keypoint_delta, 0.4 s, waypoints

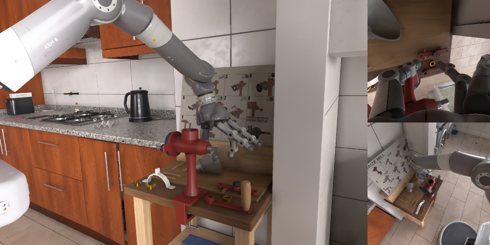R 119 261 840, 24 96 -16, 72 -29 -63, 38, tips 0 -32 176, 30 122 159, 0 30 178, -30 125 157. Base. Camera 389, -1 18 98, 100 4 0

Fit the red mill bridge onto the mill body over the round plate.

R569549439439494545446527532t500500500i500503497m500500500r500500500 B500500500
